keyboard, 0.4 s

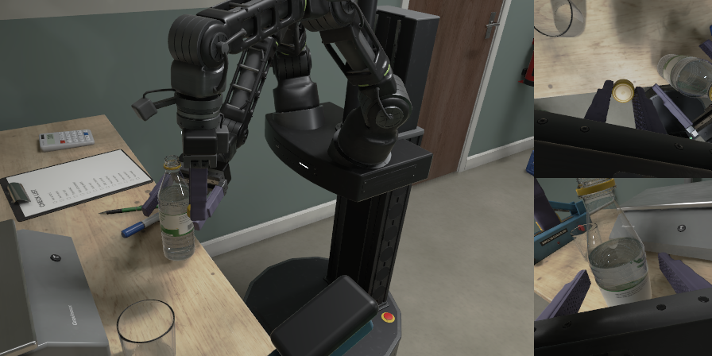R -164 483 703, -35 28 -89, -93 0 37, 100. L -102 403 614, -5 100 -5, -19 4 98, 31. Camera 581, 1 49 87, 100 -3 0

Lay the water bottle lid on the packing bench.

R> d17 r16 w44 L> d7 f97 s14 i3 l2 x31
